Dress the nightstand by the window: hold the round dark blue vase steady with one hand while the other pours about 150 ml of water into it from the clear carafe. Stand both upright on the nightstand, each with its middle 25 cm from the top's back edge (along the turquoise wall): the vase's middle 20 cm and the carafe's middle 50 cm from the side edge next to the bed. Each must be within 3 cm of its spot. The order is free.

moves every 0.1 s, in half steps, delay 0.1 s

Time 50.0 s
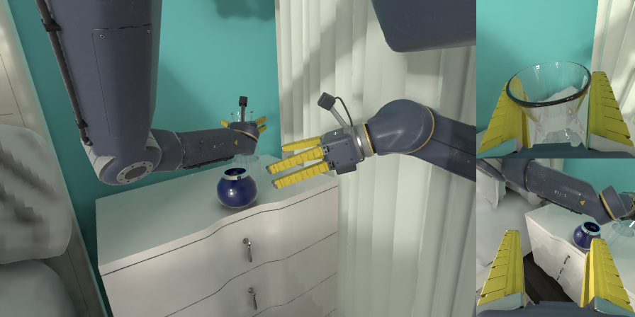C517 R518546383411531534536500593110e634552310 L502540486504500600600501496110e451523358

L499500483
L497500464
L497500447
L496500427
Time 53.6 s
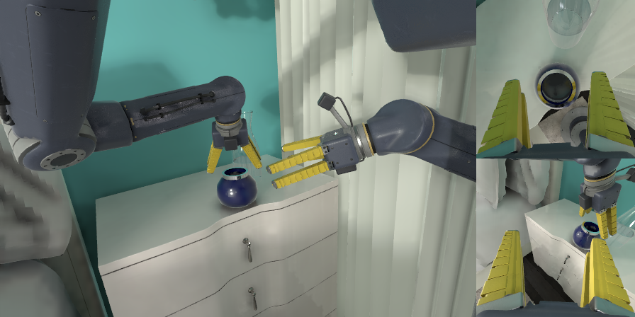C517 R518546383411531535536500593110e634552310 L492564436499589546600500502110e428513351

L500514507
hold
hold
hold
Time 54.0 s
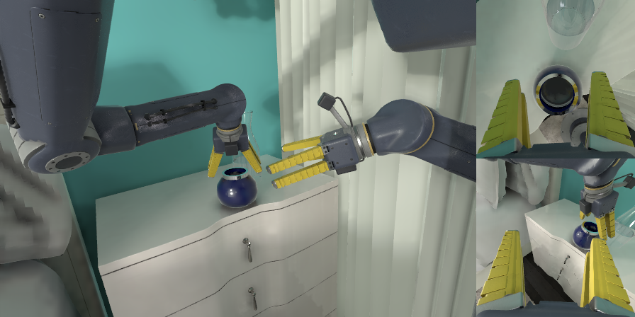C517 R518546383411531534536500593110e634552310 L492566438499589546600500502110e430514351

L498500499500500500460
L500500500500500500460
L500500500500500500460
L500500500500500500460
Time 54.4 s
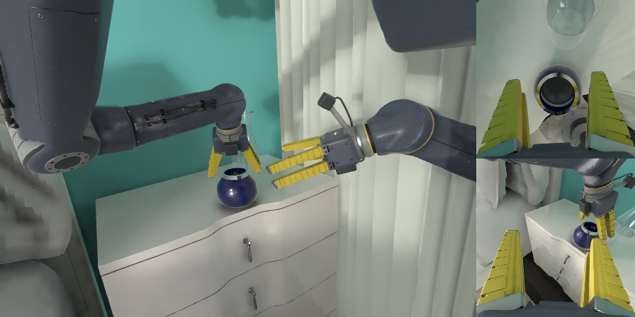C517 R518546383411531534536500593110e634552310 L492566438499589546600500502105e430514351

L500500500500500500460
L500500500500500500460
L500500500500500500460
L500500500500500500490
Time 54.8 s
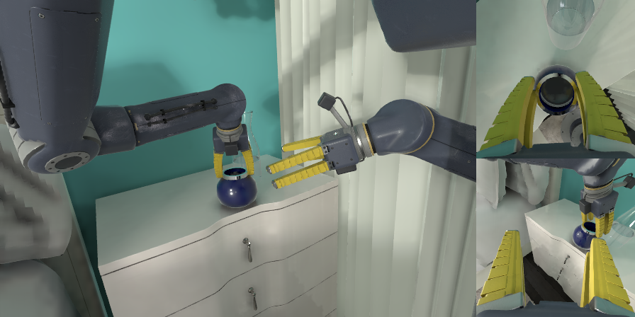C517 R518546383411531534536500593110e634552310 L492566437499589546600500502070e430514351

L500500500500500500490
L500500500500500500490
L500498500
L500494500
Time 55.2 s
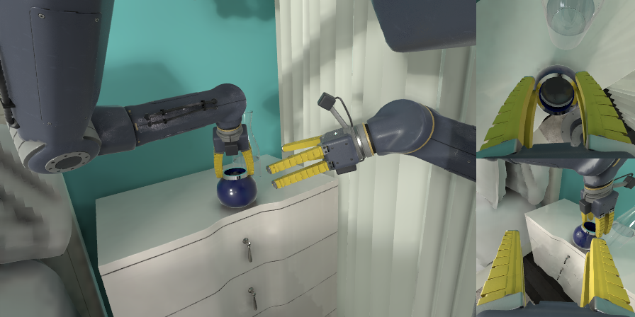C517 R518546383411531534536500593110e634552310 L492566437499589546600500502070e430514351

L500490500
L500482500
L500480500e501498503
L500484500
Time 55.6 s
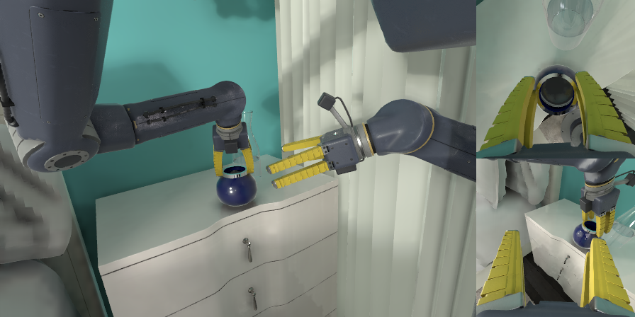C517 R518546383411531534536500593110e634552310 L492564437499589546600500502069e429513351

L500488500
hold
hold
L501498498
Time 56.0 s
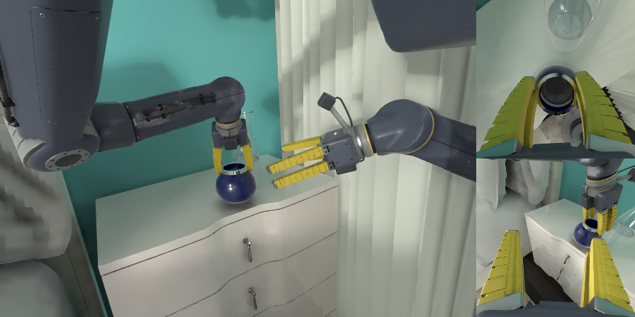C517 R518546383411531534536500593110e634552310 L492562438499589546600500502069e429513351

hold
hold
L494496501498498499500
L486494500498494499500
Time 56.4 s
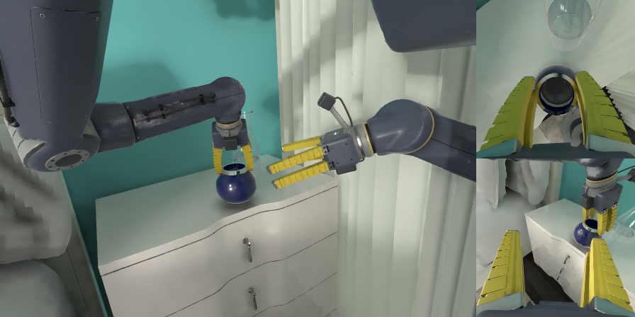C517 R518546383411531534536500593110e634552310 L492563437499589546600500502069e429513351

L472492498499492502500
L463492497499490502500
L448492499500490500500
L433492499500488500500
